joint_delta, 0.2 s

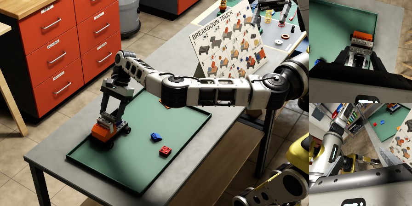R joints 69 39 -35 108 -48 89 -10, 325 -66 1171, -39 79 -48, 89 20 -40, 110. L joints 98 59 -107 67 -109 93 113, 477 549 939, -13 46 -88, 96 26 0, 63. Torso joints 390. Base. Camera -611 1185 1989, 62 -48 -62, -61 -79 -1

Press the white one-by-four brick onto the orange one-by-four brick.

L499505500498497496497487 B500500500
